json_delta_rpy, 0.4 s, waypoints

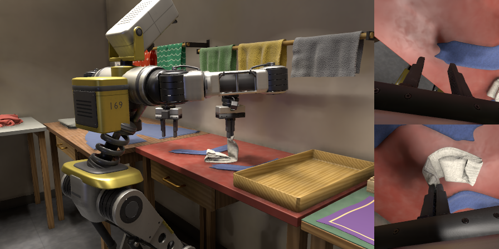R 417 -162 861, 0 0 -100, -85 53 0, 2. L 333 108 842, 0 0 -100, 38 -92 0, 45. Base. Camera -580 -852 1130, 72 67 -18, 68 -73 -2

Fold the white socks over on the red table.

{"right": {"position": {"x": -34.5, "y": 22.6, "z": -10.0}, "rotation": {"roll": 0.0, "pitch": 0.4, "yaw": -7.8}, "grip": 0.01}, "left": {"position": {"x": 0.1, "y": -0.2, "z": 0.5}, "rotation": {"roll": 0.2, "pitch": -0.1, "yaw": 0.0}}, "base": {"forward": 0.1, "left": 0.0, "turn_left": 0.0}}
